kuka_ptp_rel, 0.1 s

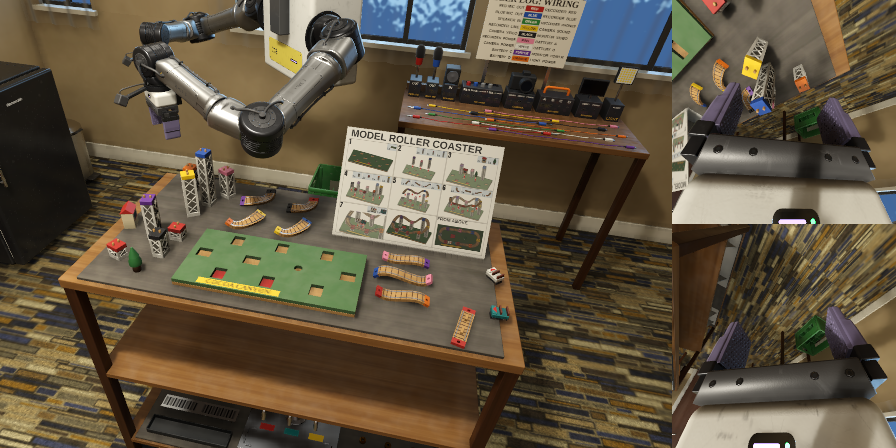R joints 34 66 -39 127 73 -100 50, 385 -340 208, 0 0 -100, 0 -100 0, 94. L joints 66 27 -61 103 72 -110 69, 509 110 262, 0 0 -100, 3 -100 0, 94. Torso joints 422. Base. Camera 791 1279 782, -48 -65 -58, -83 56 6

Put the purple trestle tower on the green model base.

R: PTP_REL {A1 -0.11, A2 0.04, A3 -0.03, A4 -0.06, A5 -0.10, A6 0.12, A7 -0.08}
L: PTP_REL {A1 0.83, A2 1.33, A3 -1.72, A4 -1.83, A5 1.15, A6 2.70, A7 2.78}
L: GRIP(54.0)
SET_torso({t1 1.0})
